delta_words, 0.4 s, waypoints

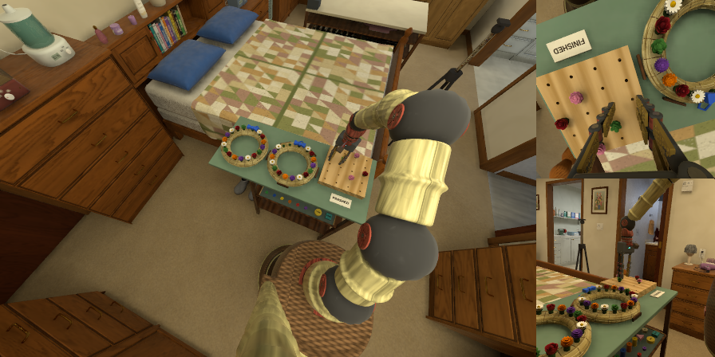R 366 810 521, -1 100 0, -77 0 63, 42. Base. Camera 1717, 0 90 45, 100 0 0

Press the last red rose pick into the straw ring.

R right 148 down 2 near 56 tipright 1 B500500500
